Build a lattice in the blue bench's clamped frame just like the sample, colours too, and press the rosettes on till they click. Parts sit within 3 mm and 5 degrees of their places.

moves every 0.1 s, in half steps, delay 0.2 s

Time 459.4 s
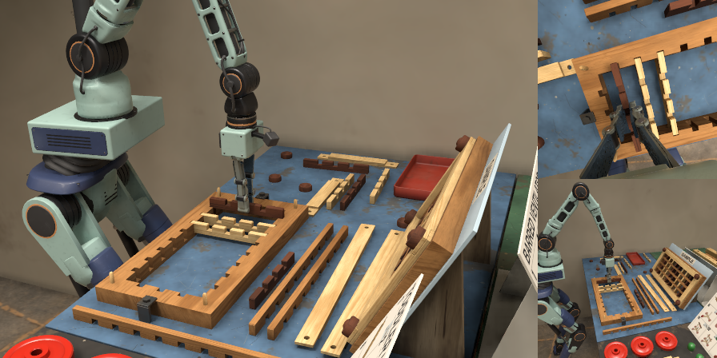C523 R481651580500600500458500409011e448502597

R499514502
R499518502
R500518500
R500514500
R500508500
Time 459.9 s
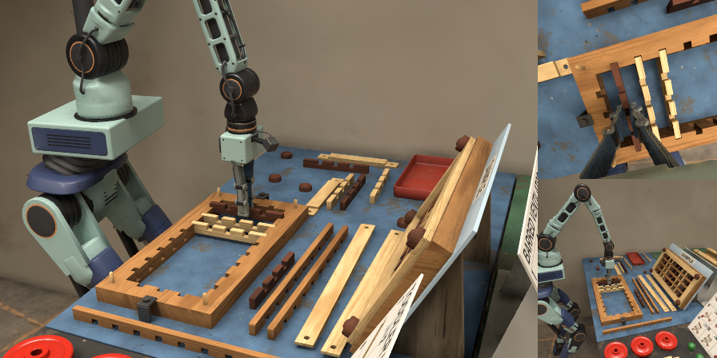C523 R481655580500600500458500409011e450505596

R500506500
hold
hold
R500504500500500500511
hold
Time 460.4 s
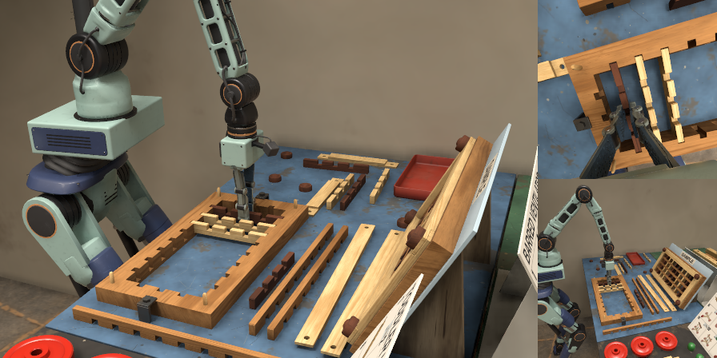C523 R481656579500600500458500409011e451505595

hold
hold
R500492500
R500480500
R501462503
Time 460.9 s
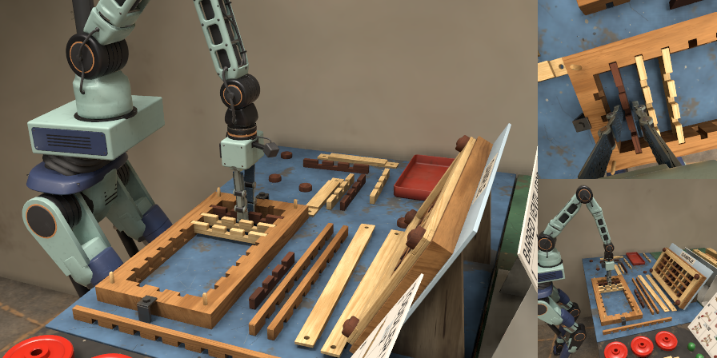C523 R481656579500600500458500409022e451505596

R507438508
R522436527
R541458555500498500500
R556480574
R560494579
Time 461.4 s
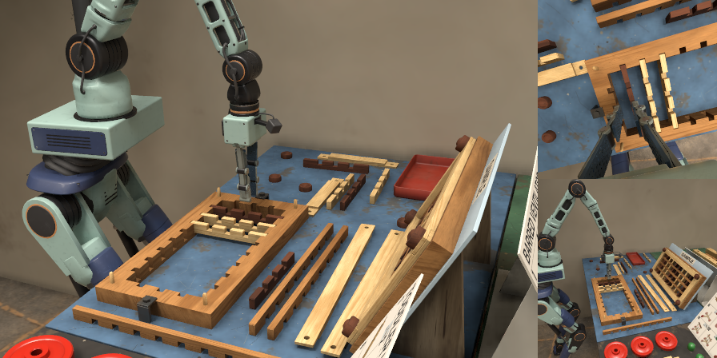C523 R486643586501600500458500409022e444498604

R562498580500498500500
R561500582
R563502582
R563502582500498500500
R561500582
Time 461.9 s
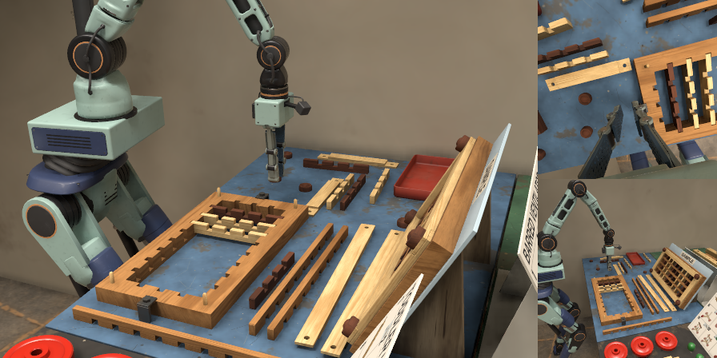C523 R503642608500600499460499409022e452501616

R562500580501498498500e528522528
R564500581e528524528
R564500581e531528536
R561500582501498498500e529530540
R561500582
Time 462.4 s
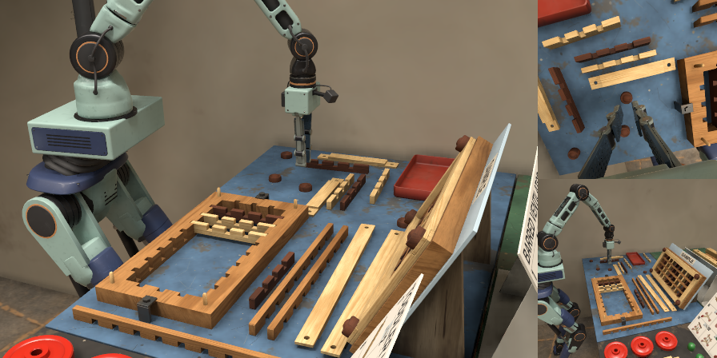C523 R521642631500600499461499408022e461508627

R561502582501498498500
R563502582
R557508572
R546516560503498499500
R528524537
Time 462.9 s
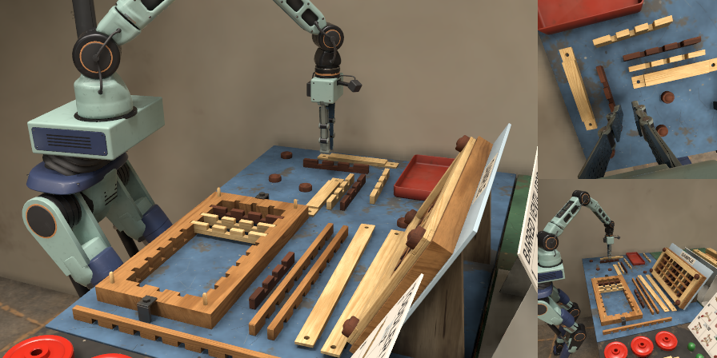C523 R537643653500600499462499407022e469519638

R512526515
R503522504
R500514500
hold
hold
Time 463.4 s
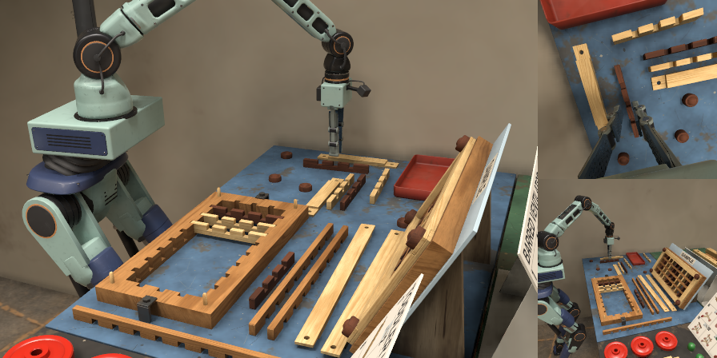C523 R541649658500600500463500407022e473526641

hold
hold
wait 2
R500510500
R500522500
R500532500
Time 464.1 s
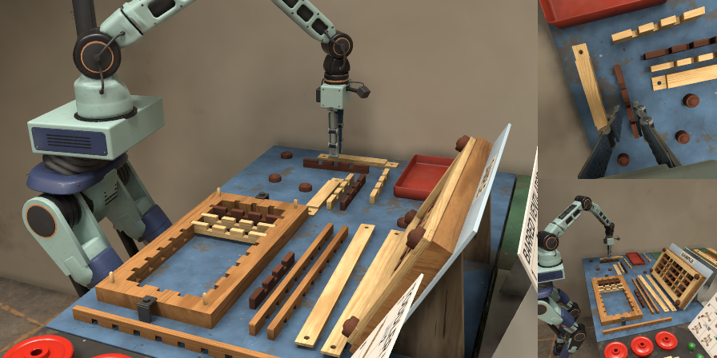C523 R541650658500600500463500407022e473526641

R500534500
R498530499
R500522500498500499500
R500512500
R500506500500500500500
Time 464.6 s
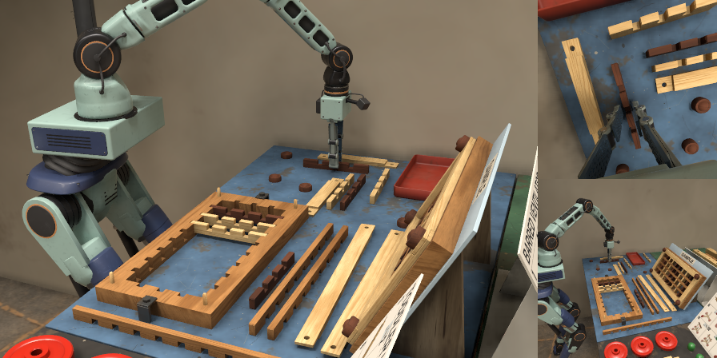C523 R541658658501600499463500407022e476531642

hold
hold
R500500500500500500478
hold
hold
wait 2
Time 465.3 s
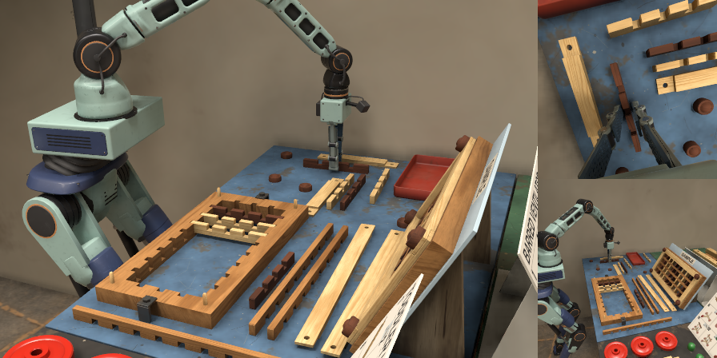C523 R541658658500600500463500407022e476531642

hold
hold
hold
hold
hold
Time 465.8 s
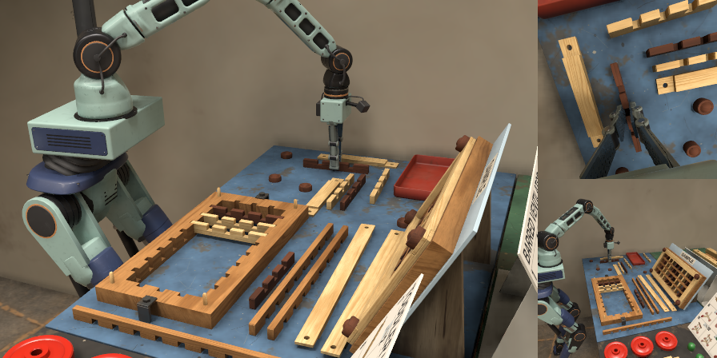C523 R541658658500600500463500407011e476531642

R500488500
R500472500
R498444499
R495426493
R478430468
R459450440
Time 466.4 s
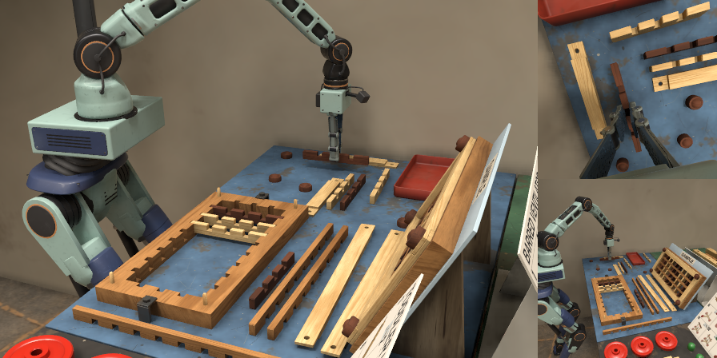C523 R540645656501600500463500407011e472524641

R449474421
R442492416499502502500
R441500415
R441500415499502502500
R441500413
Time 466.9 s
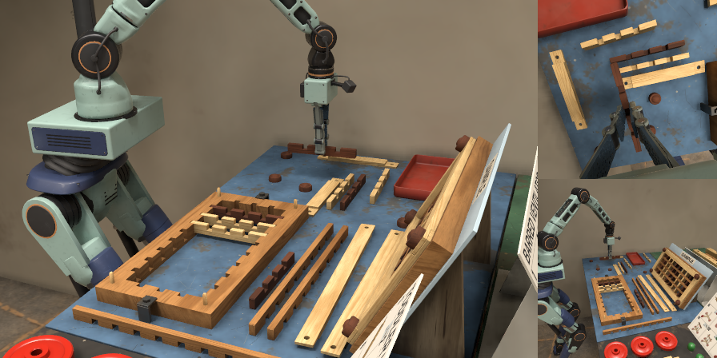C523 R527641637501600500462500407011e463510630

R441500413
R441498415499502502500
R441500413
R443500414
R441500413
